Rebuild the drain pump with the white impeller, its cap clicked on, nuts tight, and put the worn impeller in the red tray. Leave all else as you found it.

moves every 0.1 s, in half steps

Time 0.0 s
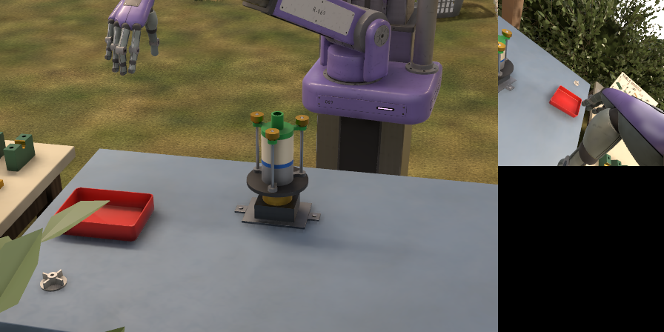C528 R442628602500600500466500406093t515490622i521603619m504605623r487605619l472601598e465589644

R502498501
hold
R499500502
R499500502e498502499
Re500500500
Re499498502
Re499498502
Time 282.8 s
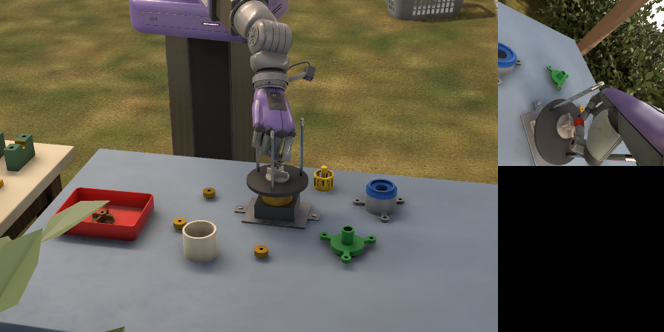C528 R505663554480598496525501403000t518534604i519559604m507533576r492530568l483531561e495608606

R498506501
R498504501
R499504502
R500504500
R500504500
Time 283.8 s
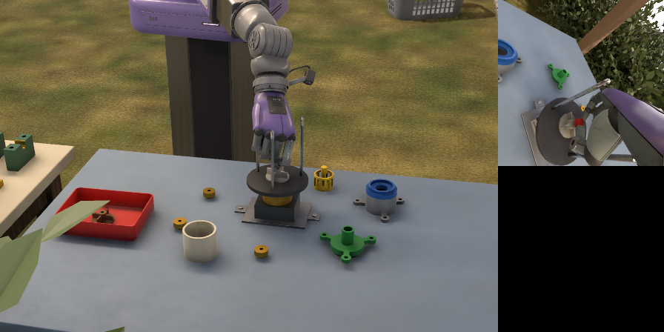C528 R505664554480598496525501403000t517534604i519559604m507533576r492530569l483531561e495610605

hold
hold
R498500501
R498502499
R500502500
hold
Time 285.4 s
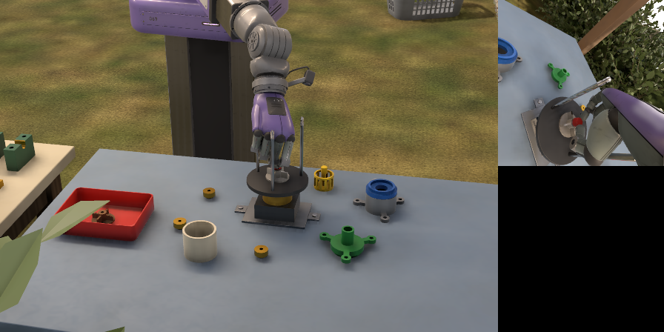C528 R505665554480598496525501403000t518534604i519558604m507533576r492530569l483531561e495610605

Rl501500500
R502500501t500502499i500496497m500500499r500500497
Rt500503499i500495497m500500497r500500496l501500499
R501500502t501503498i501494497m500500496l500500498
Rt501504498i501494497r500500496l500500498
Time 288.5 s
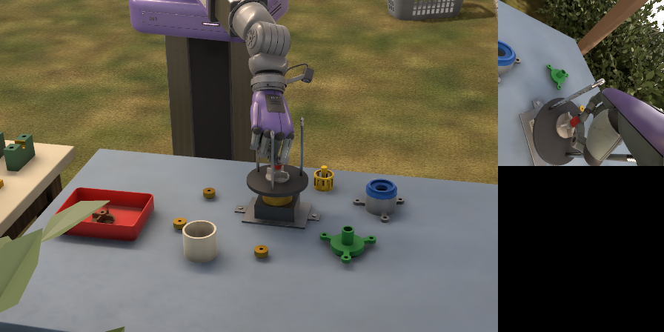C528 R505663554480598496525501403000t518537604i519556604m507533574r492529566l483531559e495609605

Rt500505497i501494497m500499497r500500497l501500499
Rm500500497l501500499
R498500499t501507497i501495497
R500500500i501495497
hold
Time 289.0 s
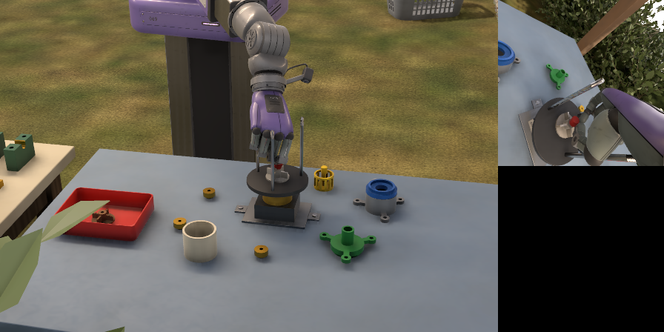C528 R504663553480598496525501403000t517538603i520553602m507533570r492529564l483530557e495609605

R498500501i501495497
hold
Rt501507497i501494497
R500498500i501495497
R499494502
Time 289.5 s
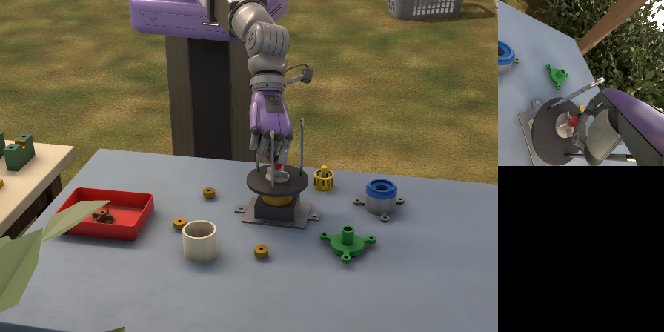C528 R504663553480598496525501403000t517541603i520551602m507532570r492529564l483530557e494609605

R499496504t501506497
R497500503t501505498i501497498
Rt500503499i500498499m500500501
Rt500502499m500500503r499500500l501500502
R498500501i500499499m500500504r499500502l501501503
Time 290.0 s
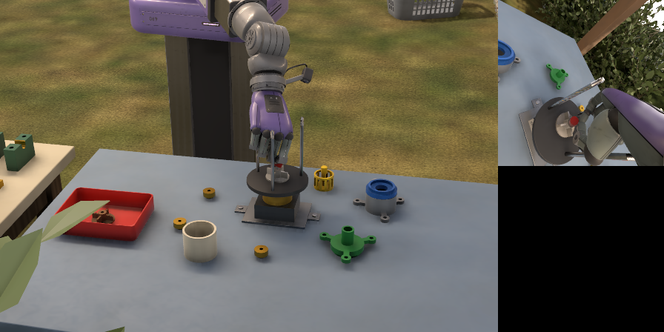C528 R504663554480598496525501403000t517541603i520551602m507532571r492529564l483530557e494609605

R498502501t501503498i501498498l501501504
R498498501t501504498i501497498r499500500l501500502
Rm499500500r500500498
Rm500500499l501500500
Rr500500497l501500500
Ri500497498m500500499
Rm500500499
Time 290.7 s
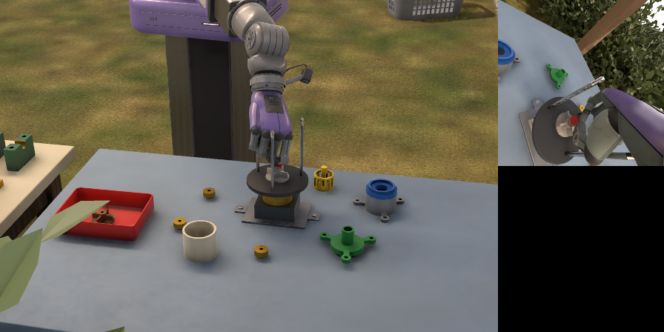C528 R504663554480598496525501403000t517541603i521552602m507532573r492529566l483530559e494609605

Rt501501499i500499499m500500501r499500500l500500501
Rt500494501i499507502m500501507r500500503l501500504
Rt500488501i498515503m499502511r499502510l500501507
Rt499487502i498516503m499503511r500502507
Rt500491502i498511502m500502505r499502506
Rt500496500m500502504r500501503l500501502
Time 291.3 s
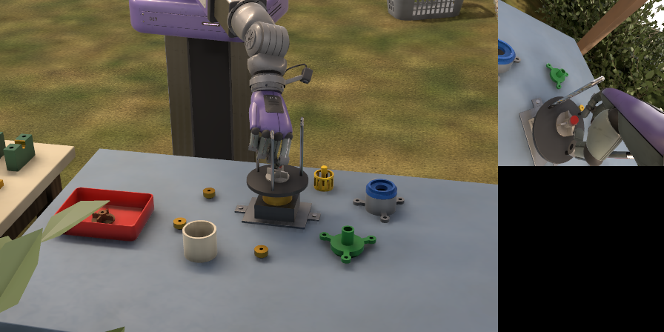C528 R504663554480598496525501403008t517528605i518568605m506534583r492531574l482531565e494609605

Ri499501500m500502505l500501502
Rm500503505r500500503l500501505
Rm500503505
Rm500504504l500501502
Rm499504504l500500501
R499496498l500500501
Rm499504503
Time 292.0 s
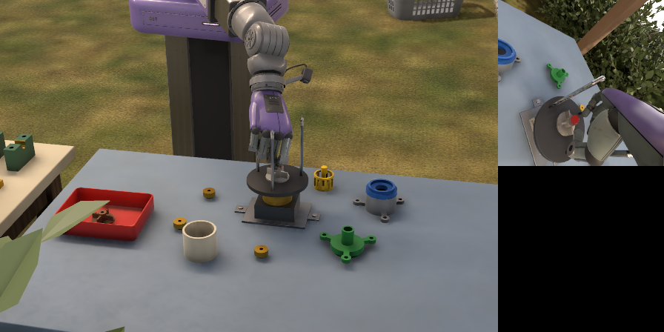C528 R504663554480598496525501403010t517527604i517569605m506535587r491531579l482532570e494609605

hold
Rm500505503
hold
Rm500505504
R501498496
R503500497500496500500
R506502500500494500500
R508504500500492500500m499505505
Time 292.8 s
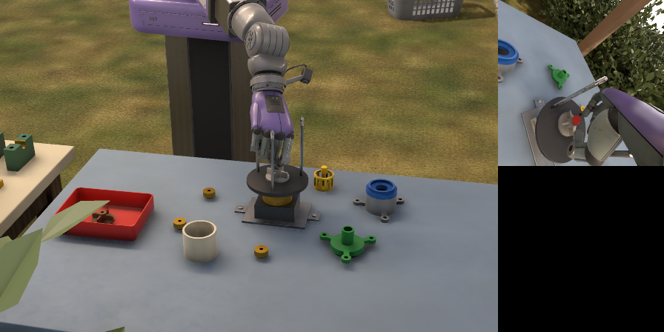C528 R505664555481598494527500404011t517527604i517569605m506537587r491531579l482532570e494609606

R510506501500492500500
R508506502500494500500
R505504503500494500500m500499499
R503502505m500497497
Rm500496496
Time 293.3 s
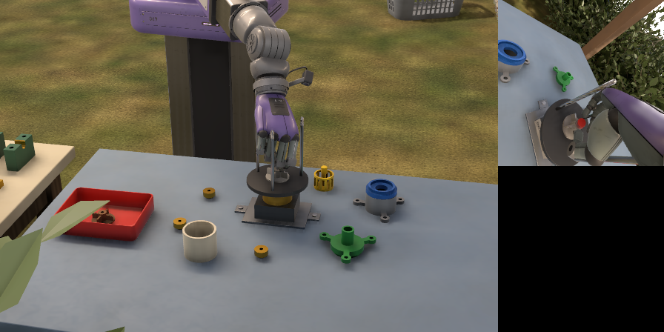C528 R507665555481598493531500405012t517527604i517569605m506538589r491531579l482532570e495611606

Rm500498499
Rm500499499
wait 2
Rt500502500i500498500
Rt500505500i500495500
hold
Ri501495499
Ri501495499
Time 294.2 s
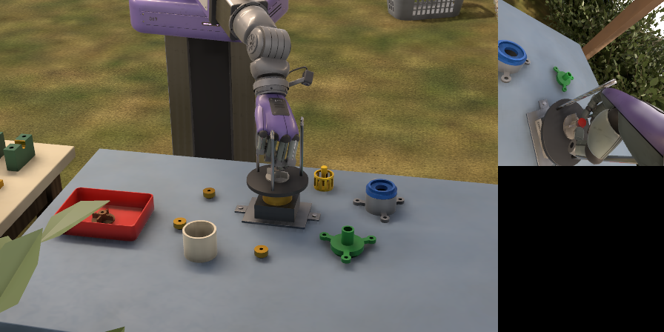C528 R507665555481598493531500405004t517531604i518564605m506537587r491531579l482532570e495611607

Rt500501500i501495499
Rt500502500i500495499
Rt500503500i499500500
Rt500501499i500498499m500499499r500500499
Rt501503497i501496497m500499497r500499497l501500498
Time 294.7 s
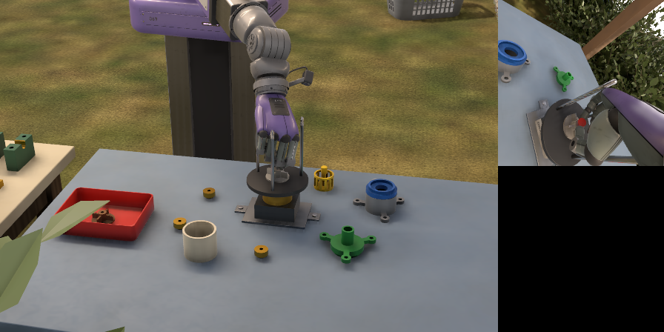C528 R507665555481598493531500405000t517533605i518561605m506537587r491531579l482532570e495611607

Rt501504497i501493496m500498496r500499496l502499496
Rt501505497m500498496r500499496
Rt500505498i501493497m500498496r500499496l502499496
Rm501498496r500499496l501499496
Rm501499496r500499496l501499496
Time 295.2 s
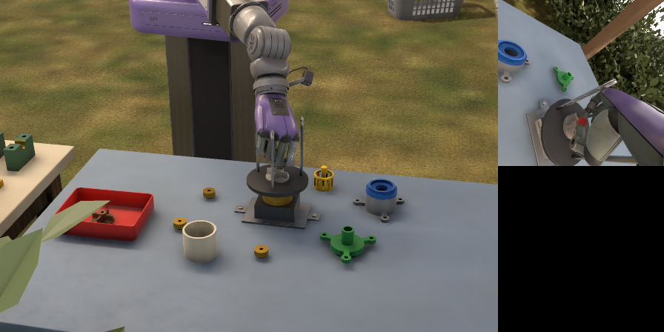C528 R507665555481598493531500405000t518535604i519559604m506534581r492530574l484531564e495611607

Rm500499496r500499496l501499496
Rm500499496r500499496l501500497
Rm500499496r500499496l500500497
R498498499501502498500m500499496r500499496
Ri502492496m500499496r500499496l500501498
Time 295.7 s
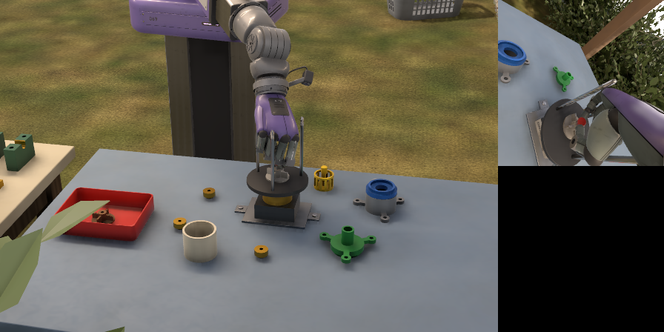C528 R507665555481598494531500405000t518535604i519559604m507532575r492528568l483530559e495611606

R496498499501504496500
R496498499502504494500m500500497r500500497l500501499
R496498499502504492500
R496498499502504494500
R496498499502504494500m500500498r500501498
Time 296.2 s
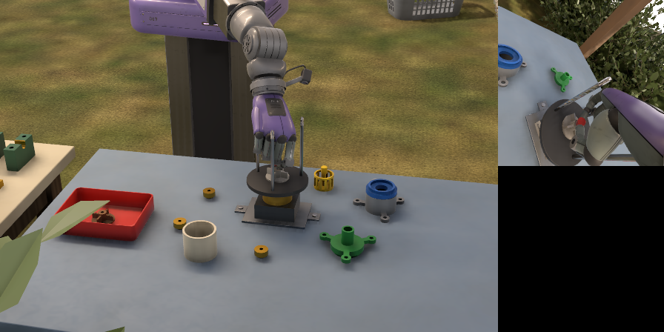C528 R506665555486599496528500404000t518535604i520559605m507532571r492528566l483531557e493610606

R496498499502504494500
R496498499502504494500
R496498499502504494500
hold
hold
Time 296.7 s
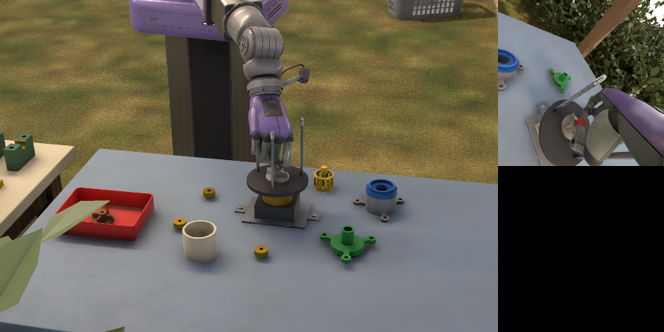C528 R506665554490599497525500403000t518535604i520559605m507532570r492529565l483531557e492610605

hold
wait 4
R496496499
R496498499
hold
hold
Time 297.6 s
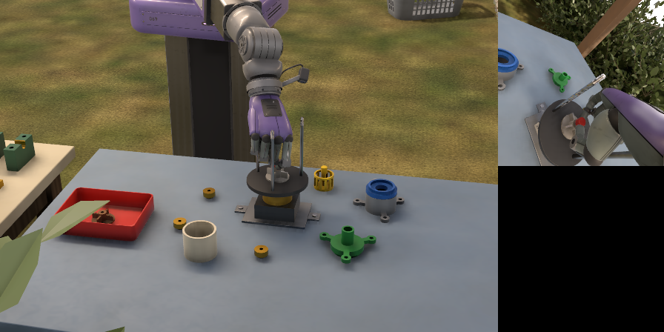C528 R506665554490599497525500403000t518535604i520559605m507532570r492529565l483531557e492610605

hold
R498500499
hold
hold
hold
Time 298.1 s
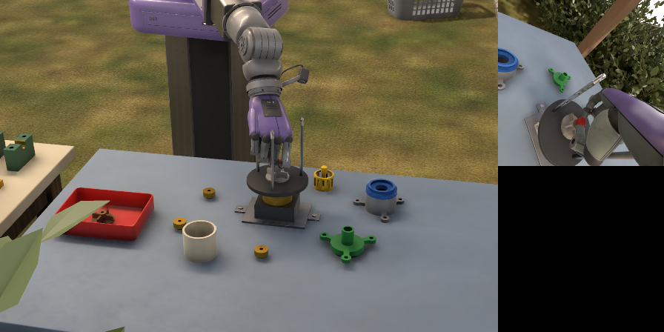C528 R506665554490599497525500403000t518535604i520559605m507532570r492529565l483531557e492610605

hold
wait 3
R498500501
hold
R498502499
hold
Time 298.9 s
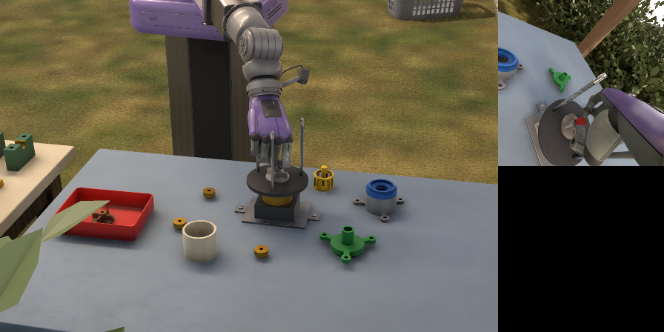C528 R506666554489599497525500403000t518535604i520559605m507532570r492529565l483531557e492611605

hold
R498502501
hold
hold
hold
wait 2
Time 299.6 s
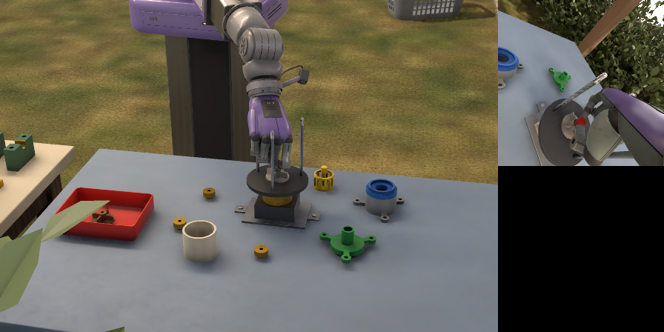C528 R506666554489599497525500403000t518535604i520559605m507532570r492529565l483531557e492611605

Rt500503499i500495497
Rt500501500i500498499
Rt500499500i500501500r500500501
Rr500500501
Rt500499499i500501500r500500499
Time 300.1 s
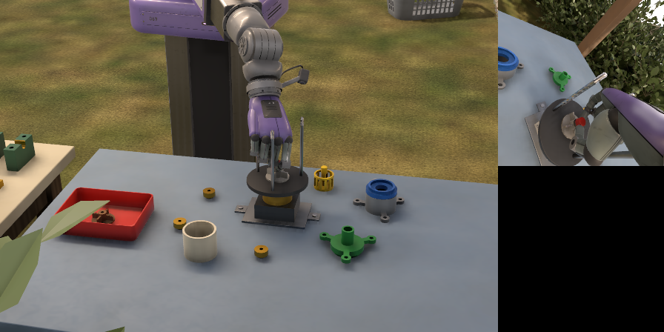C528 R506666554489599497525500403000t518534604i520561605m507532570r492529566l483531557e492611605

Rt500499499r500500499
Rt500496500i500503501
Rt499492501i499508500m500501506r500500503l500500502
Rt499492500m500502509r500499505l500500508
R499502502501500498500t500497500m500503510r499502509l500500506
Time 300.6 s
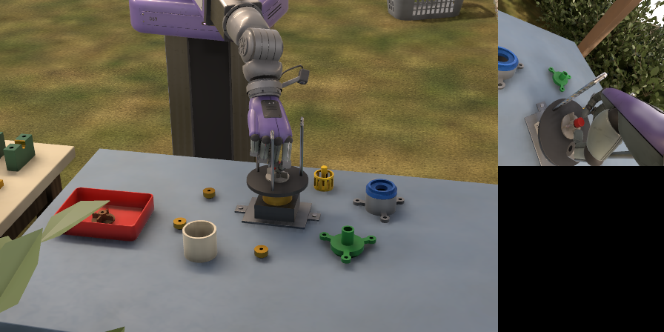C528 R506666554489599497525500403010t517526604i519568605m507533576r492528569l483531561e492611605

Ri499501500m499503509r499502507l500501508
Rm499502508r499502505l499501505
R498500499t500501500r500501503l500500503
Rm500501503r500501503l500501502
Rm500501503l500501504
Rm500502503
Rm500502503l500500502
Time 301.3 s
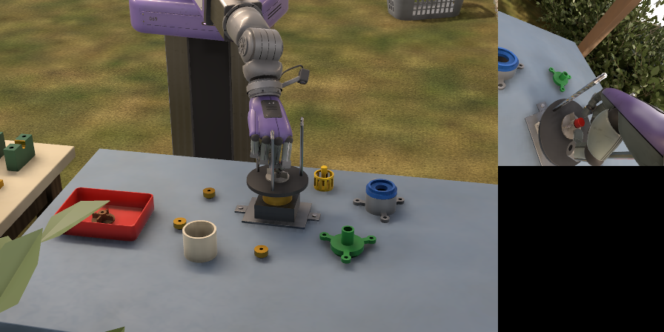C528 R506666554489599498525500403010t518527604i518569605m506535586r491531578l482532570e492611605

Rm500502503l500500501
Rm500502503
Rm500503503
R498488499
R498466499m500503502
R498438499
R498412499
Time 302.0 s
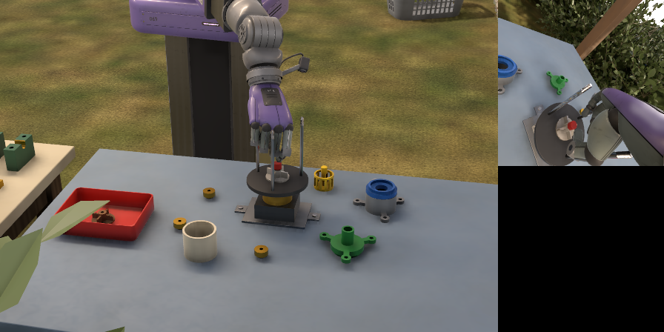C528 R506658554490599498525500403010t518527604i518569605m506536587r491531578l482532570e492606605

R498398499
R498394499
R496404499m500502501
R498420499m500500499
R499446502m500499499
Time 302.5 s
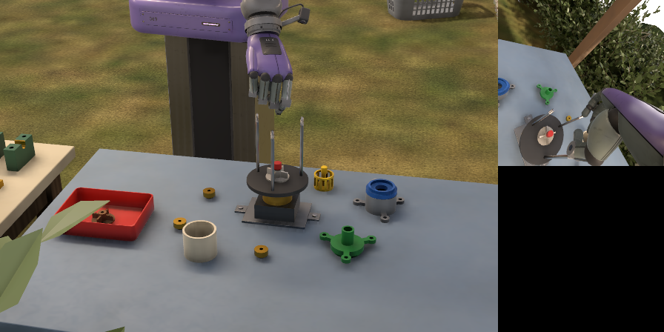C528 R506635554490599498525500403011t518527604i518569605m506538588r491531578l482532570e491587605

R499474502
Rm500499499
Rm500499499
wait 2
Rt515508503i499507504m499503507r500501502
Rt537525500i498533508m498527530r498509518l499503507
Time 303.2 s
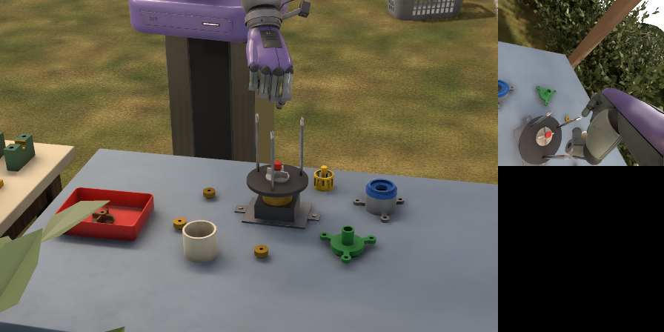C528 R506633554490599498525500403010t525531606i517572608m506538591r491532580l482532571e491584605

Rt546543489i501557498m497577533r493551539l490523528
Rt534554475i505558486m499602506r492589526l479561528
Rt507554468i508537483r493597495l480575509
Rt490538477i508515489l486561489
Rt491519486i505504496l494531483
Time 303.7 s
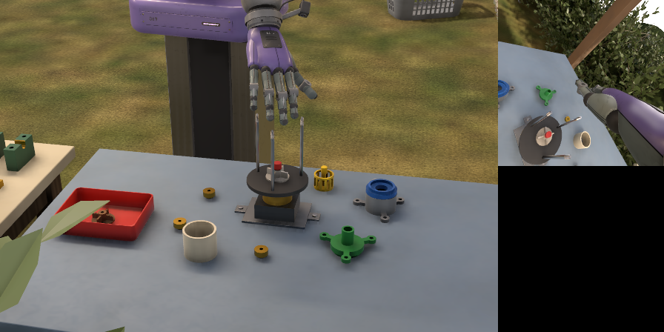C528 R506633554490599498525500403024t562600575i525636597m504643605r482637598l460611591e491584605

Rt494503500i499490509m500494505r500504496l500508493
Rt496485510i492461524m499462518r501477516l501497502
Rt488471515i492433525m500415507r504430520l506465516
Rt476459508i496429513m502410485r507406495l514433504
Rt468457495i499453501m503434466r508419466l517430484
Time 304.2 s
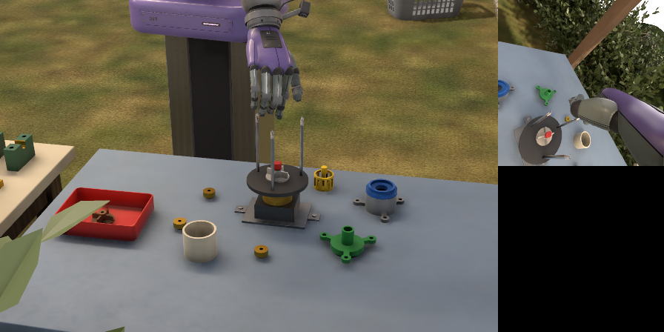C528 R506633554490599498525500403000t546577588i517575624m503566617r486575617l469582602e491584605

Rt476469492i500480497m502473476r505457463l511451473
Rt487483497i500494499l507481480
Rt495496497m500496493r501497492l505496493
R499498502499500502500t497498498i500497499l503498494
R502502507495502511500i500497499l502499495
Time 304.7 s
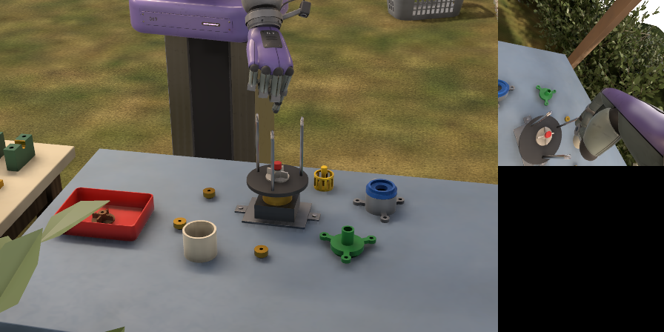C528 R506633554489599497525500403000t522546581i517553620m506536588r491532578l480533574e492584605

R505512512493502519500i501496499
R504536509496500515500
R499562504498500506500
R498582501
R498584501
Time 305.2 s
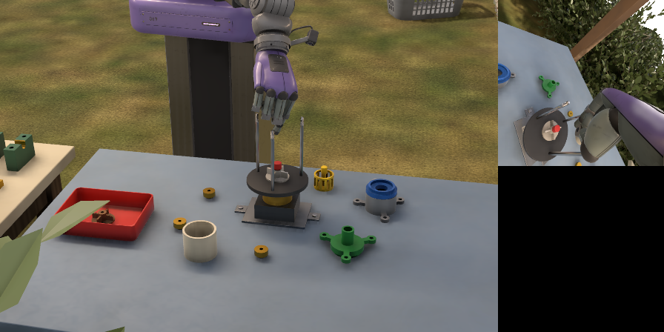C528 R506647555480598495524500403000t521545580i518550619m506536587r491532578l481532571e496594608

R499570502
R498550501
R498524501
R498506501
hold
hold
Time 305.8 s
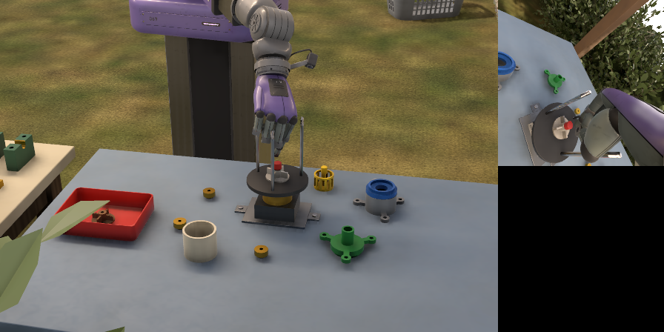C528 R506656555480598495524499403000t521545580i518550619m506536587r491532578l481532571e496603607

hold
R499504502
R499510502501500502500
R498512501
R498510501
R498508501
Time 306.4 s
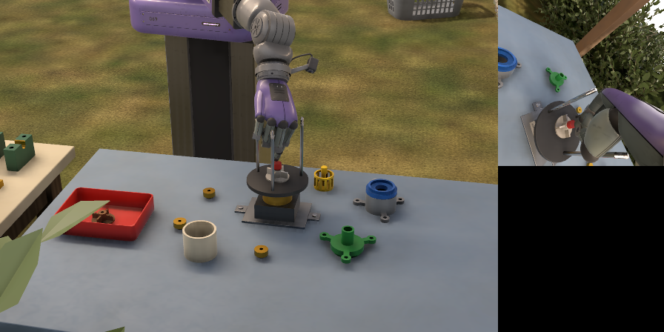C528 R506659556479598495524500403000t521545580i518550619m506536587r491532578l481532571e496605607

R499508502
R500508500
R499510502
R498514501i499501500
R498516501
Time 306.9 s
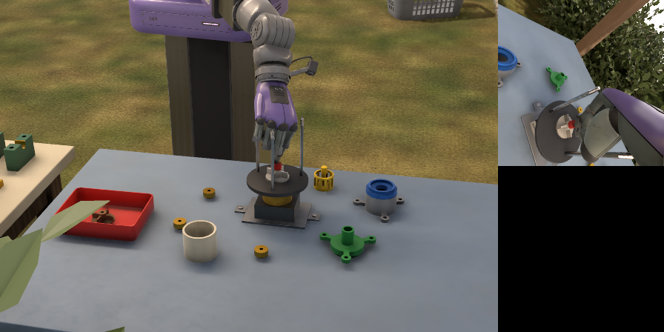C528 R506660555479598495524500403000t521545580i518549619m506536587r491532578l481532571e496606607

R498520501
R498524501
Ri499502501
Ri499503501
hold
Ri499504501
R499524504
R499514504i499505502
R499494504
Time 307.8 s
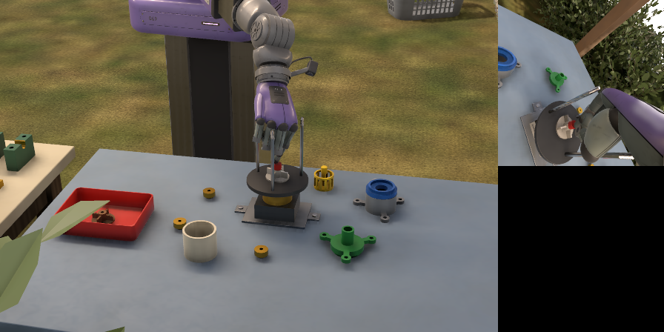C528 R506660555480598494524499403000t521545580i518549619m506536587r491532578l481532571e496607607

R498466501
R498432499
R498410501i500498500
R497404503
R498412501
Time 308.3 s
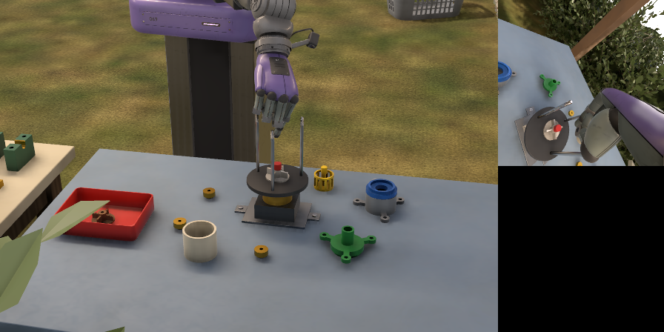C528 R506644555479598495524500403000t521545580i517551620m506536587r491532578l481532571e496593607

R498428501i500499500
R498450501
R498474501
hold
hold
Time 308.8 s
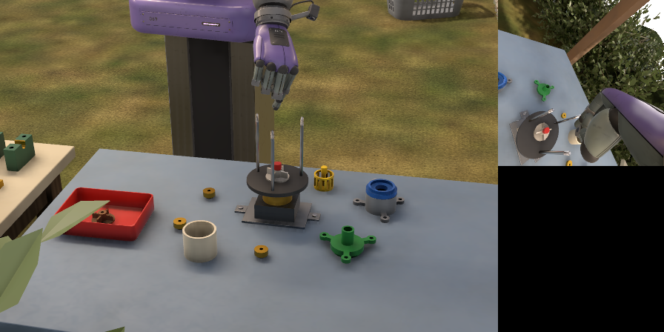C528 R506633555479598495524500403000t521545580i518550619m506536587r491532578l481532571e496584607

R499500502
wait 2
Rt500500502i500502501
Rt499498513i498515503
Rt496480535i497534503
Rt494458539i498545499
Rt495448528i500538496l501500500
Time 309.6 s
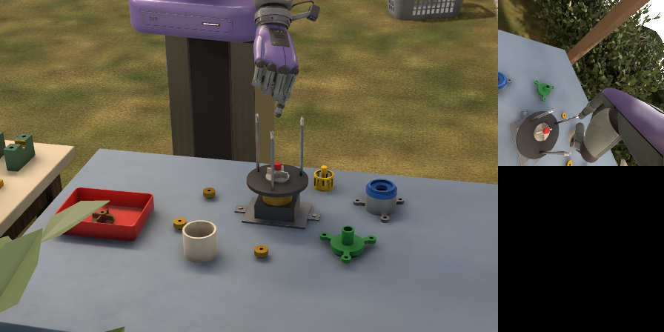C528 R506633556479598495524500403014t518529612i515581623m506536587r491532578l481532571e496584607

Rt498465510
Rt499480500
hold
hold
R514492502500498500500t500504500i500497501
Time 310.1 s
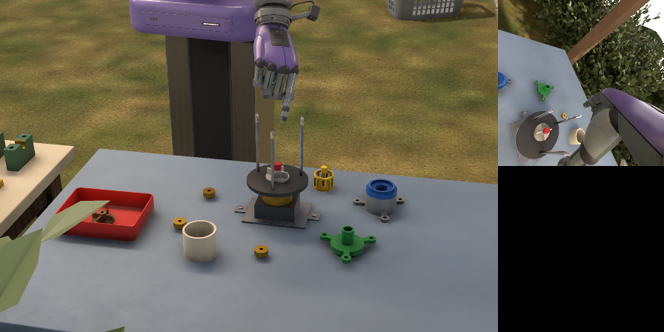C528 R506633556479598495524500403064t515491622i516603619m506536587r491532578l481532571e496584607

R532488503500496500500t500508500i500493502
R559496505500492500500t500511500i499491502
R577510506501490498500t500505500i500491502
R590524506501490498500t500505500i500494501
R592532506498490499500i500503499l501500499
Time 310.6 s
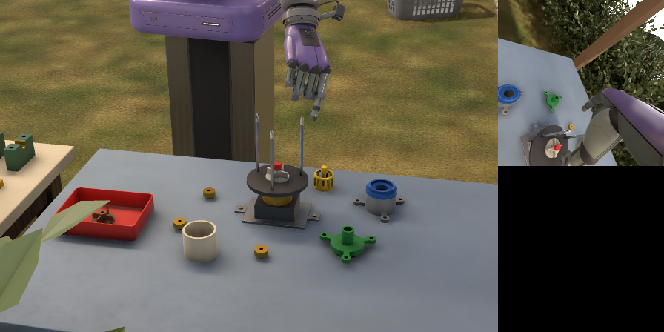C528 R522634556480598494530501405048t515501622i515592621m506536587r491532578l481532571e508585607

R592540506498490499500t500505500i500497501l501500500
R589548508501490498500t500502500i500498501
R587554507501488498500i500497501
R581560505501488498500
R573568505500488500500
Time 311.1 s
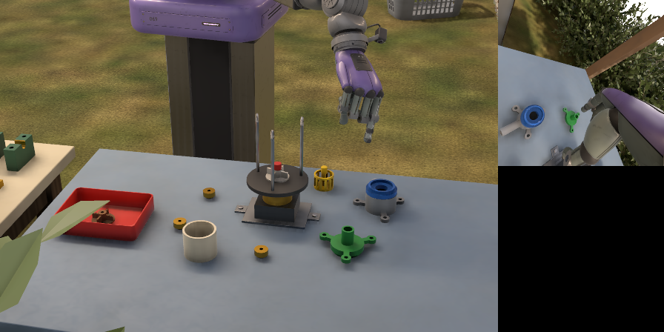C528 R543646557480598492538500408044t515504622i515591622m506536587r492532578l481532571e526596606

R565576505501490498500
R550578505501490498500
R534576505501490498500
R518560503498492499500
R508544502
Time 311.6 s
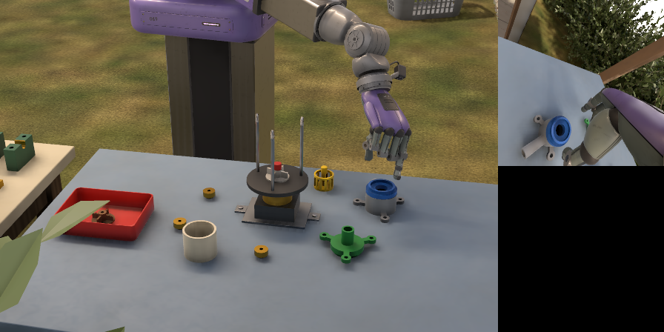C528 R557667558481598490547500412044t515504622i515591622m506536587r492532578l481532571e535612605

R501522502501498498500
hold
hold
hold
hold
R498516501
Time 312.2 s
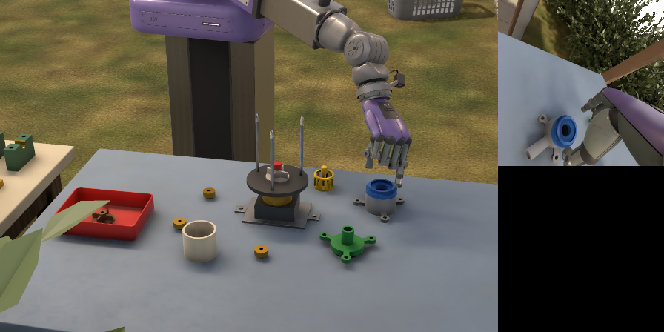C528 R558670558482598490548500412044t515504622i515591622m506536587r492532578l481532571e535615605

R495534503500502500500
R496544501
R498540501
R499530502
R499520502
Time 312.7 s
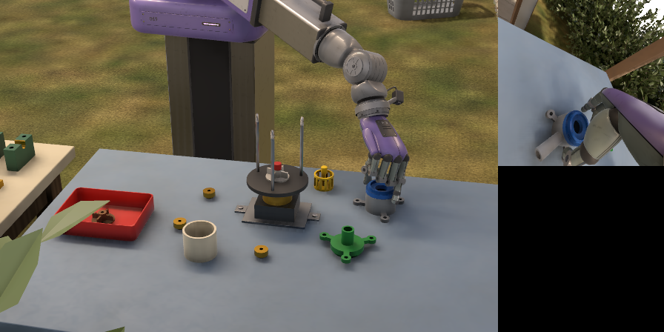C528 R557679559482598491547500412044t515504622i515591622m506536587r492532578l481532571e535623605

R498510501
hold
hold
Rt500502500i500497500
Rt500503500i500495501
Rt500503500i500497500
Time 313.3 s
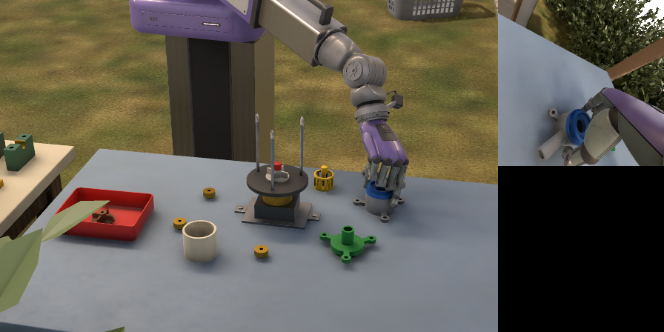C528 R557681559482598491547500412041t515506622i516588622m506536587r492532578l481532571e535624605

Rt500503500i500497500
Ri500495500
Rt500502500
Rt500502500i500493500
Rt499502500i499492500
Rt499502500i499492500
Rt500503500i500494500l501500500
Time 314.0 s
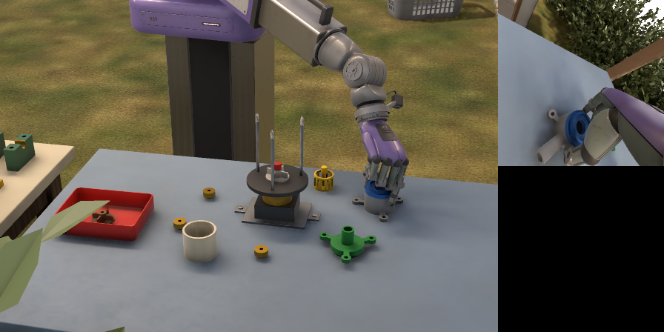C528 R557681559482598491547500412034t515509622i515579623m506536586r492532578l481532571e535624605

Rt501513499i501487500m500499497r500499496l501500497
Rt502521497i502478498m501498496l502499496
Rt502523496i503475497m501498496r500499496
Rt502524496i503474496m500498496r500499496l502500496
Rm500498496r500499496l502499496
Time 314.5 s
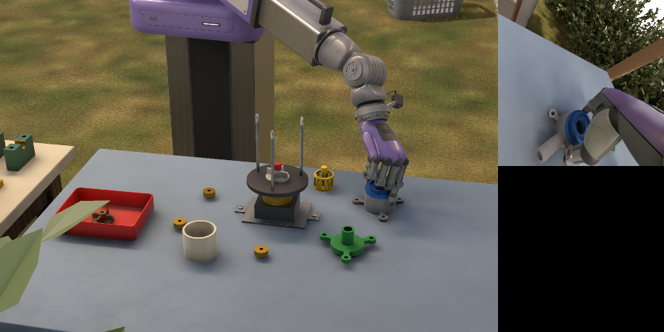C528 R557681559482598491547500412030t515511622i515578623m507534582r492531574l483531566e535624605

Rm500499496r500499496
Rm500499496r500499496l501499496
R500496500m500499496r500499496l501499496
R500482500m500499496r500499496
R498460499498502499500t501524495m500499496r500499496l500500498
